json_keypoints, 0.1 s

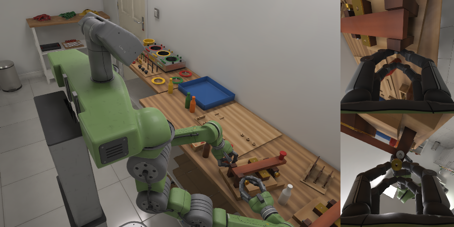R 513 -261 124, 28 95 -9, -88 22 -42, 20, tips 18 -19 146, 18 17 146, -18 6 142, -18 -7 142. L 552 -117 94, 50 -13 -86, -83 20 -51, 8, tips 18 12 145, 18 -12 145, -18 -6 145, -18 4 145. Base. Camera -140 -634 961, 44 67 -59, 85 -52 4
{"right": {"points": [478.7, -375.3, 135.3, 530.3, -265.2, 132.6, 495.1, -256.3, 115.9], "thumb": [18.5, -18.8, 145.8], "index": [18.4, 17.2, 145.8], "middle": [-18.4, 6.4, 142.0], "ring": [-18.4, -6.6, 141.9]}, "left": {"points": [492.1, -101.7, 197.5, 539.9, -114.2, 87.2, 563.3, -119.9, 101.6], "thumb": [18.4, 11.8, 145.5], "index": [18.4, -12.3, 145.4], "middle": [-18.4, -6.4, 144.9], "ring": [-18.4, 3.8, 144.8]}, "base": [0.0, 0.0, 0.000]}

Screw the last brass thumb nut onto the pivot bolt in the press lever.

{"right": {"points": [480.2, -372.2, 130.1, 524.4, -260.1, 123.0, 502.0, -254.9, 112.2], "thumb": [18.5, -8.8, 142.6], "index": [18.4, 2.1, 140.4], "middle": [-18.4, 2.5, 140.2], "ring": [-18.4, -3.4, 140.1]}, "left": {"points": [491.8, -102.2, 196.2, 542.9, -115.6, 88.0, 559.6, -119.6, 98.2], "thumb": [18.4, -3.3, 138.4], "index": [18.4, 9.5, 134.9], "middle": [-18.4, 15.5, 132.9], "ring": [-18.4, -17.2, 132.6]}, "base": [-0.1, -0.1, 0.000]}
